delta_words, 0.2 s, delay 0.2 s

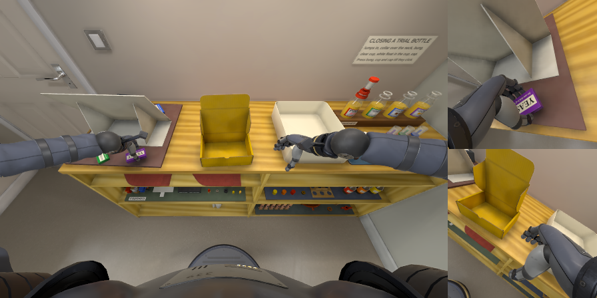R 218 468 330, -25 97 -5, -19 0 98, 79, tips 15 0 125, 21 94 126, 4 94 126, -12 93 122, -28 95 107. L -400 568 422, 0 100 0, 41 0 -91, 46, tips 16 -15 124, 21 -76 125, 4 -77 125, -13 -76 122, -28 -90 109. Base. Head 0 52. Camera 1461, 0 78 62, 100 0 0

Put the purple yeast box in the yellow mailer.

R near 1 open 1t500501500i500500500m500500500r500500500l500500500 L right 20 up 75 near 3 cw 2 close 15t500489498i500506499m500503499r500502500l500500500 B500500500 E500500
